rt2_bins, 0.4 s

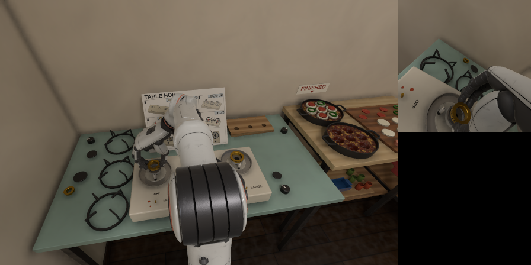R 546 114 136, 0 0 -100, 17 99 0, 43, tips 21 34 176, 34 98 178, 9 98 178, -14 61 79, -31 60 72. Base. Camera 11 35 762, 73 -15 -67, -20 -98 0

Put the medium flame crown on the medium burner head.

0 127 128 118 128 128 128 203 128 128 128 128 128 128 128 128 128 128 128 128 128 128 128 128 128 128
